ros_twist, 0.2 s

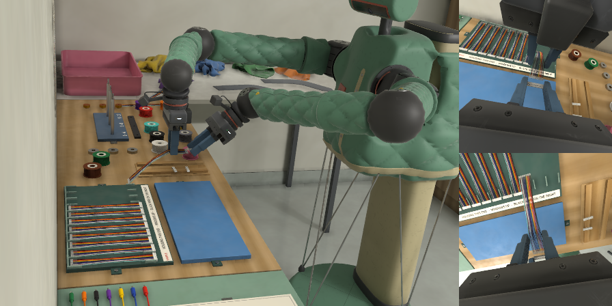R 783 215 946, 0 0 -100, 0 -100 0, 26. L 724 215 944, 76 0 -65, 0 -100 0, 32. Base. Camera 1077 1687 1545, -28 -89 -37, -96 26 9

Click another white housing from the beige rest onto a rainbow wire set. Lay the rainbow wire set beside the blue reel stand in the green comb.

right_twist: {linear: {x: -0.001, y: -0.009, z: -0.002}, angular: {x: 0.00, y: 0.00, z: 0.00}}
right_gripper: {position: 0.001}
left_twist: {linear: {x: -0.001, y: -0.009, z: -0.002}, angular: {x: 0.00, y: 0.00, z: 0.00}}
left_gripper: {position: 0.000}
cmd_vel: {linear: {x: 0.000, y: 0.000}, angular: {z: 0.00}}
